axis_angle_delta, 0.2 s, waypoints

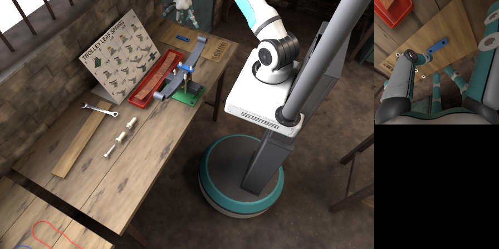R 645 -364 993, -1 1 -100, -1 -100 -1, 39, tips 0 -27 146, 113 -37 129, 16 22 147, -17 23 147, -111 -36 131. Base. Camera 34 795 1923, 24 -47 -85, -89 -45 0

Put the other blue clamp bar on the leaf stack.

position: 0.1 -0.2 -5.1; rotation: -0.28 -0.49 -0.82 1.2; gripper: 3.9; thumb: 0.0 0.0 -0.1; index: 0.0 0.0 0.0; middle: 0.0 0.0 0.0; ring: 0.0 0.0 0.0; little: -0.2 -0.1 -0.2
base: 0.0 0.0 0.0
